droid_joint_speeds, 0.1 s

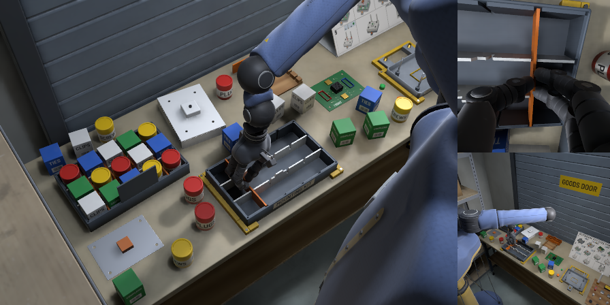R joints 81 58 -116 126 -57 -23 84, 517 -287 64, 5 10 -99, 39 91 11, 0, tips 0 -10 176, 15 10 177, -15 10 177. Torso joints 910. Base. Camera 125 452 1268, 32 -52 -79, -85 -52 0

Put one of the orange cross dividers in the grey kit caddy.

[-0.03, -0.02, 0.00, -0.03, 0.03, -0.01, -0.02, 1.00, 0.000, 0.000, 0.000, 0.000, 0.000, 0.000, 0.000, 0.000, 0.000, 0.000, 0.000, 0.000, 0.00]
